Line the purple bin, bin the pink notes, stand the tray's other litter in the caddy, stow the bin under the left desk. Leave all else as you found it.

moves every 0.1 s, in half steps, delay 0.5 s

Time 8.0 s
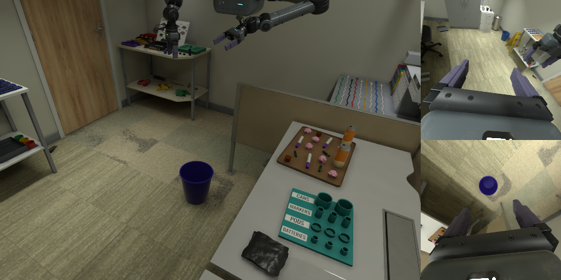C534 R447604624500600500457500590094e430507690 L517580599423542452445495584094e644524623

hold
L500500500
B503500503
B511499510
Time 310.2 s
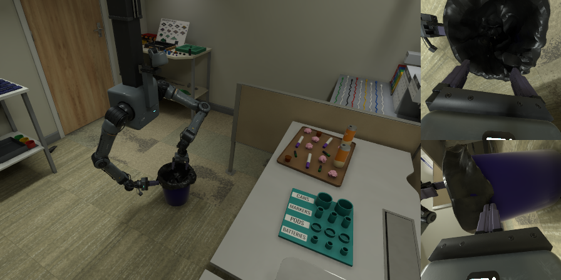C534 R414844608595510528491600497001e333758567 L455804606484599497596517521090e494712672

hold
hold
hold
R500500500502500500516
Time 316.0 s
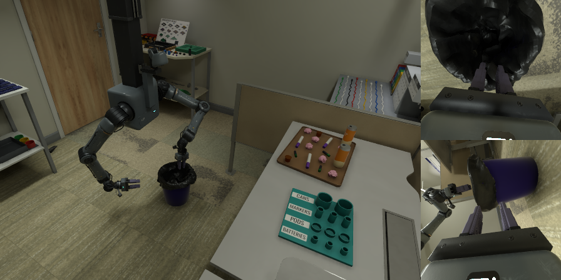C534 R380838598596510527490599498040e316747564 L454815615496600493583507556025e491722681

hold
hold
hold
hold
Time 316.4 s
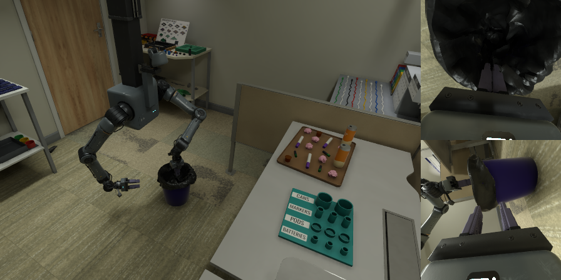C534 R379838597596510528490599497040e316747564 L449822608499600499585501552006e486725667

hold
L490526518508486506500
L479552535514472512500
L473566541516468514500
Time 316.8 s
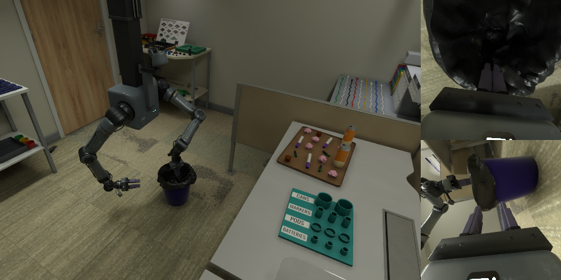C534 R380838598596510528490599498040e316747564 L449822608500600500586500552006e486726666

L475572539514472512500
L483580526510480508500e472536499
L490586512506488504500e468532487
L498588502502496502500e464532483
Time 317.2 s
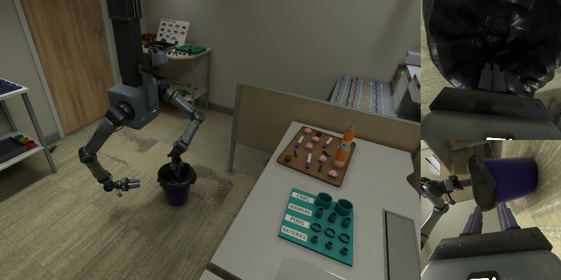C534 R380838598596510528490599497040e316747564 L448826610497600504582500558006e485727666

L500586500
L500578500
L500566500
L500558500
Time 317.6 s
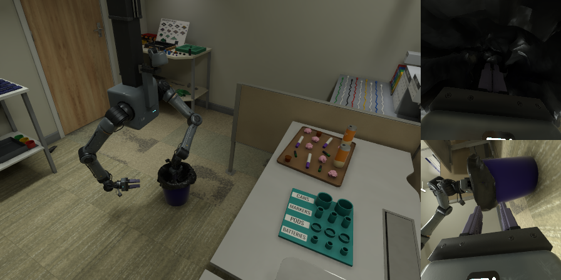C534 R380838598596510528490599498040e316747564 L443845618488599512569500572006e477738666

L500556500
L500558500
L500558500
L498556500
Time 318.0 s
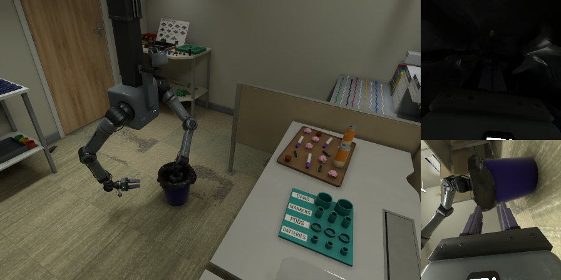C534 R380838598596510528490599498040e316747564 L443863617487598512569500572006e468745662

L498552500
L500532500
hold
L504502500
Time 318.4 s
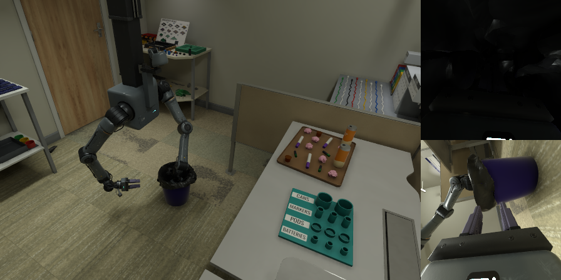C534 R380838598596510528490599498040e316747564 L443875618487598512569500572006e458750657

hold
hold
hold
hold
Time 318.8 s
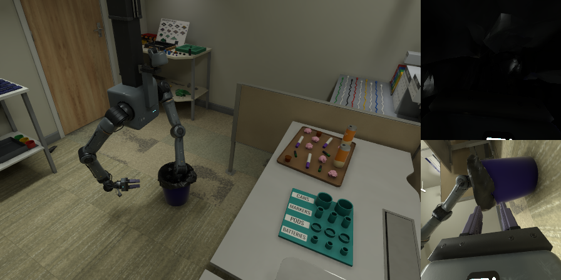C534 R379838598596510528490599497040e316747564 L443882617487598512569500572006e448752651

L500474500
L500446502e581478542
L506434504
L504434504
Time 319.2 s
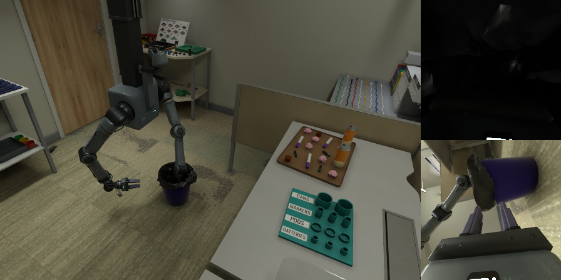C534 R380838598596510528490599498040e316747564 L443882617487598512569500572006e448752651

L500424500
L496414498e557466531
L496404498e555462525
L500398500e549462523
